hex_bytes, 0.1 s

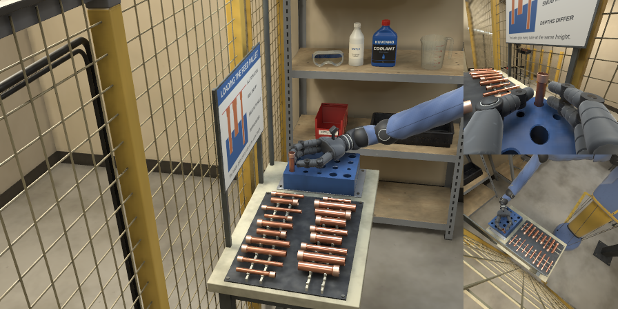R 169 877 1634, -91 7 -41, -42 -7 91, 25, tips 0 -24 177, 15 23 178, -15 23 178. Base. Camera 976, -3 46 89, 100 7 0

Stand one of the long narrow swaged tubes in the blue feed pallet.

82F7F17967FC7EE7BED6A800800800800800800800800800800800800
